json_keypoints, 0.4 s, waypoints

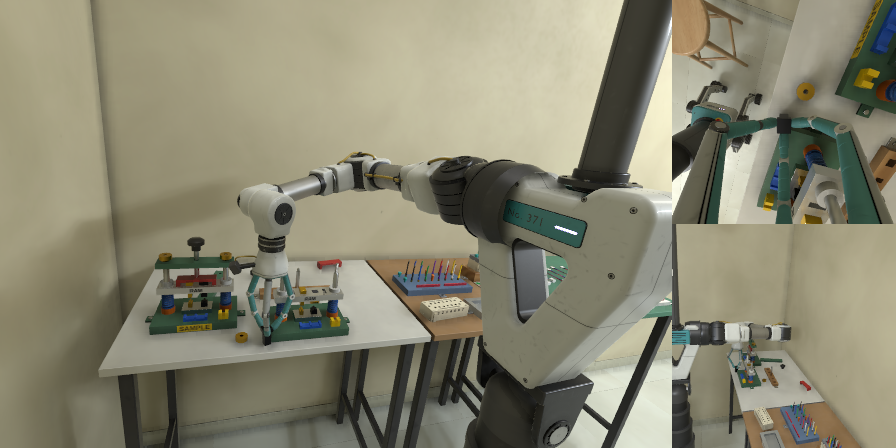R 368 -371 45, 0 0 -100, -22 -98 0, 18, tips 0 -17 199, 14 9 199, -10 6 198. Base. Camera 445 305 515, -30 -91 -28, -96 28 10
{"arm": {"points": [368.7, -371.6, 165.2, 372.2, -352.9, 45.2, 364.0, -389.8, 45.2], "thumb": [0.0, -17.2, 198.5], "index": [14.0, 9.4, 199.0], "middle": [-10.2, 6.1, 198.3]}, "base": [0.0, 0.0, 0.000]}

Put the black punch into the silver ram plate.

{"arm": {"points": [358.8, -369.9, 224.2, 363.7, -359.2, 104.2, 355.5, -380.9, 104.2], "thumb": [0.0, -7.7, 195.8], "index": [1.4, 0.5, 194.2], "middle": [-0.2, 0.3, 194.3]}, "base": [0.1, 0.1, 0.000]}
